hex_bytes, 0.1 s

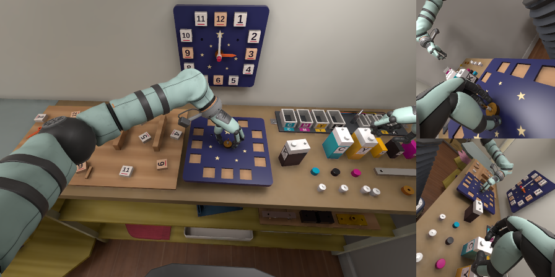R 430 387 295, 0 100 0, -89 0 45, 13, tips 14 22 91, 15 57 91, 5 37 62. L 56 479 352, 7 100 -3, -94 7 34, 26, tips 15 -19 105, 19 -58 106, 3 -56 105. Base. Head 3 44. Camera 541, -1 79 61, 100 1 0

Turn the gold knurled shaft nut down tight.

800800800800800800D798008008008008008008008008008008008008008008007487F58147FF800800800800800800800800800800800
